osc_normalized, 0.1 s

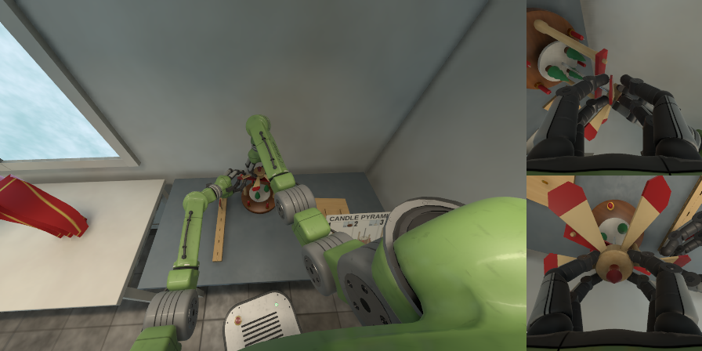R 624 -174 231, 2 0 -100, -6 100 0, 34, tips 18 -26 145, 18 24 145, -18 25 146, -18 -24 146. L 617 -83 228, 56 -74 -38, 51 -5 86, 15, tips 18 16 147, 18 -15 147, -18 -16 146, -18 16 147. Base. Camera 107 -24 860, 60 -20 -78, -31 -95 0

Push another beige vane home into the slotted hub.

[0.000, 0.000, 0.000, 0.000, 0.000, 0.000, 0.70, 0.000, 0.000, 0.000, 0.000, 0.000, 0.000, 0.000, 0.000, 0.000, 0.000, 0.000, 0.000, -0.008, 0.077, 0.003, 0.050, -0.028, -0.014, 0.65, 0.000, 0.013, 0.000, 0.000, -0.013, 0.000, 0.000, -0.019, 0.000, 0.000, 0.014, 0.001, 0.000, 0.000, 0.000]
